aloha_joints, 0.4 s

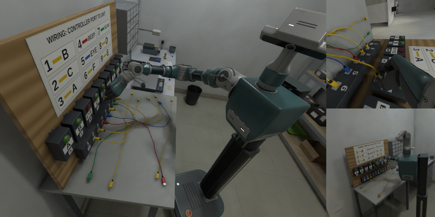R joints 25 64 -16 91 86 -47 -83, 617 -394 1003, 67 -26 -69, 36 93 0, 2, tips 17 34 123, 16 57 125, 7 45 63, -10 43 56, -22 42 51. Torso joints 730. Base. Camera 611 337 1562, -32 -69 -65, -94 30 15
[0.438, 1.120, -0.285, 1.590, 1.496, -0.823, -1.446, 0.02, 0.017, 0.034, 0.123, 0.016, 0.057, 0.125, 0.007, 0.045, 0.063, -0.010, 0.043, 0.056, -0.022, 0.042, 0.051, 0.730, 0.000, 0.000, 0.000]

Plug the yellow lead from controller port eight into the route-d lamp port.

[0.455, 1.107, -0.291, 1.567, 1.493, -0.827, -1.461, 0.00, 0.019, 0.056, 0.115, 0.021, 0.033, 0.115, 0.006, 0.045, 0.063, -0.010, 0.044, 0.056, -0.021, 0.042, 0.051, 0.730, 0.000, 0.000, 0.000]
